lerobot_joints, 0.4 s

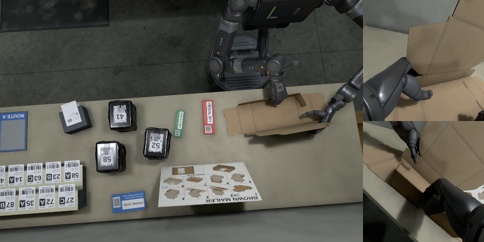R joints 40 14 -48 123 10 -98 41, 438 -13 45, 14 4 -99, 95 27 15, 0, tips 16 38 123, 21 50 125, 3 49 122, -12 46 121, -27 49 109. L joints 81 50 -94 95 75 -20 76, 578 112 63, 3 -79 -61, -99 -9 7, 60, tips 15 -9 124, 21 -84 125, 4 -84 125, -12 -85 122, -28 -87 109. Torso joints 266. Base. Camera 722 -518 1339, -15 1 -99, 7 100 0
{"right_j1.pos": 39.5, "right_j2.pos": 14.2, "right_j3.pos": -47.8, "right_j4.pos": 122.9, "right_j5.pos": 10.4, "right_j6.pos": -98.2, "right_j7.pos": 40.6, "right_grip.pos": 0, "right_thumb_x.pos": 16.1, "right_thumb_y.pos": 38.2, "right_thumb_z.pos": 122.6, "right_index_x.pos": 20.8, "right_index_y.pos": 50.0, "right_index_z.pos": 125.2, "right_middle_x.pos": 3.3, "right_middle_y.pos": 48.6, "right_middle_z.pos": 122.4, "right_ring_x.pos": -11.8, "right_ring_y.pos": 46.1, "right_ring_z.pos": 121.3, "right_little_x.pos": -27.1, "right_little_y.pos": 48.6, "right_little_z.pos": 109.2, "left_j1.pos": 81.3, "left_j2.pos": 50.3, "left_j3.pos": -93.6, "left_j4.pos": 94.7, "left_j5.pos": 74.5, "left_j6.pos": -19.8, "left_j7.pos": 75.9, "left_grip.pos": 63, "left_thumb_x.pos": 15.0, "left_thumb_y.pos": -9.0, "left_thumb_z.pos": 124.2, "left_index_x.pos": 21.1, "left_index_y.pos": -84.3, "left_index_z.pos": 125.0, "left_middle_x.pos": 4.3, "left_middle_y.pos": -84.3, "left_middle_z.pos": 125.5, "left_ring_x.pos": -12.3, "left_ring_y.pos": -85.0, "left_ring_z.pos": 121.9, "left_little_x.pos": -27.9, "left_little_y.pos": -87.2, "left_little_z.pos": 108.8, "t1.pos": 265.8, "forward.pos": 0.0, "left.pos": 0.0, "turn_left.pos": 0.0}

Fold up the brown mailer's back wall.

{"right_j1.pos": 39.1, "right_j2.pos": 14.3, "right_j3.pos": -48.2, "right_j4.pos": 122.4, "right_j5.pos": 10.2, "right_j6.pos": -97.6, "right_j7.pos": 40.7, "right_grip.pos": 0, "right_thumb_x.pos": 21.2, "right_thumb_y.pos": 76.5, "right_thumb_z.pos": 99.9, "right_index_x.pos": 18.5, "right_index_y.pos": 26.3, "right_index_z.pos": 112.0, "right_middle_x.pos": 4.6, "right_middle_y.pos": 41.8, "right_middle_z.pos": 118.3, "right_ring_x.pos": -10.9, "right_ring_y.pos": 41.3, "right_ring_z.pos": 118.9, "right_little_x.pos": -27.0, "right_little_y.pos": 48.5, "right_little_z.pos": 109.2, "left_j1.pos": 81.6, "left_j2.pos": 51.4, "left_j3.pos": -93.9, "left_j4.pos": 95.3, "left_j5.pos": 76.8, "left_j6.pos": -20.5, "left_j7.pos": 74.5, "left_grip.pos": 62, "left_thumb_x.pos": 15.2, "left_thumb_y.pos": -9.6, "left_thumb_z.pos": 124.0, "left_index_x.pos": 20.9, "left_index_y.pos": -84.7, "left_index_z.pos": 124.9, "left_middle_x.pos": 4.6, "left_middle_y.pos": -84.6, "left_middle_z.pos": 124.9, "left_ring_x.pos": -12.0, "left_ring_y.pos": -84.5, "left_ring_z.pos": 121.5, "left_little_x.pos": -28.0, "left_little_y.pos": -87.3, "left_little_z.pos": 108.8, "t1.pos": 265.5, "forward.pos": 0.0, "left.pos": 0.1, "turn_left.pos": 0.0}
